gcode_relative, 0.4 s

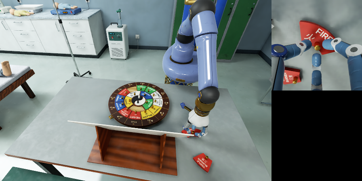R 532 173 35, -1 0 -100, -54 84 1, 23, tips 0 -19 146, 17 10 146, -17 9 147. Base. Camera 1010 92 659, -68 -33 -65, -41 91 -3

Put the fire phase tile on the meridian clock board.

G91 G1 X0.4 Y-0.1 Z-6.7 A0.0 B0.0 C0.0 S10.5
M100 (thumb) 0.0 5.3 0.0
M100 (index) -5.1 -2.6 0.1
M100 (middle) 5.4 -2.8 0.2
